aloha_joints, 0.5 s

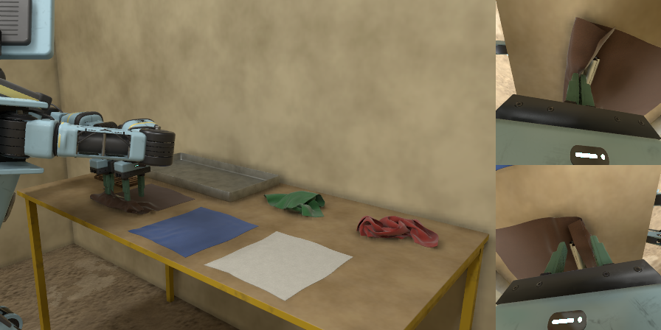R joints 107 36 -90 109 80 -87 -17, 464 -138 861, 1 0 -100, -100 -1 -1, 45. L joints 107 13 -92 96 80 -87 -6, 453 -6 850, -1 -1 -100, 100 2 -1, 2. Torso joints 406. Base. Camera -407 -1411 1366, 73 64 -26, 66 -75 1
[1.860, 0.223, -1.600, 1.672, 1.400, -1.516, -0.099, 0.02, 1.866, 0.626, -1.572, 1.901, 1.401, -1.521, -0.304, 0.41, 0.406, 0.000, 0.000, 0.000]

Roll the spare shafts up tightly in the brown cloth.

[1.862, 0.215, -1.594, 1.617, 1.403, -1.513, -0.146, 0.00, 1.894, 0.636, -1.547, 1.907, 1.436, -1.552, -0.312, 0.41, 0.406, 0.000, 0.000, 0.000]
